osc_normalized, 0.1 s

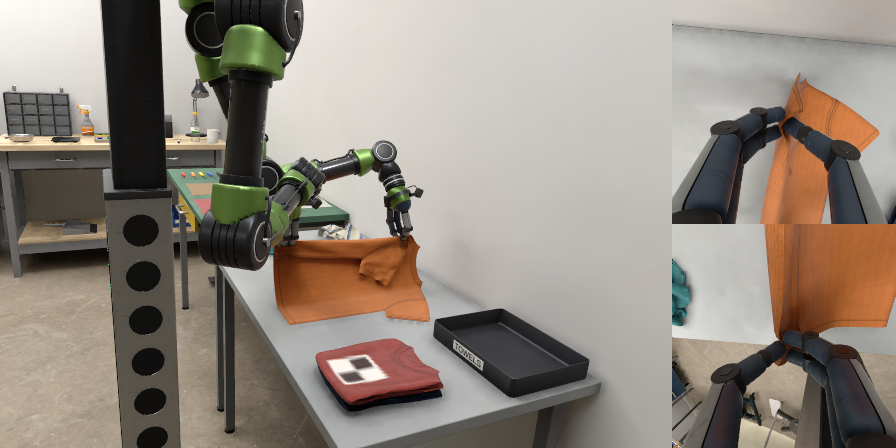R 243 107 967, 0 31 -95, 0 -95 -31, 0, tips 0 -6 143, 12 8 145, -12 8 145. L 596 94 954, 21 4 -98, 0 -100 -4, 0, tips 0 8 143, 12 -7 145, -12 -8 145. Base. Camera -172 -1111 1372, 41 87 -27, 91 -41 5

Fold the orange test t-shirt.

[0.001, -0.070, -0.003, -0.024, 0.016, 0.014, 1.00, 0.000, 0.000, 0.000, 0.000, 0.000, 0.000, 0.000, 0.000, 0.000, 0.004, -0.063, -0.005, 0.012, -0.005, 0.000, 1.00, 0.000, 0.000, 0.000, 0.000, 0.000, 0.000, 0.000, 0.000, 0.000, 0.000, 0.000, 0.000]
